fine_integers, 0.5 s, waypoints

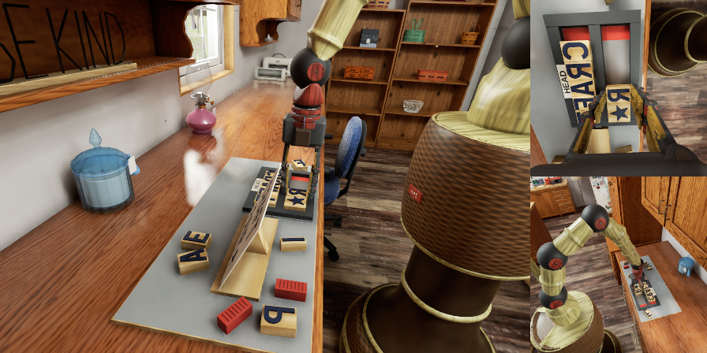R 525 29 47, 0 -1 -100, -97 24 0, 49. Camera 657 652 396, -7 -89 -45, -100 6 4
52532,2913,4718,19358,-24650,41,4882

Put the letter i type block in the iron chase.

52648,2990,4676,19368,-24665,42,6382
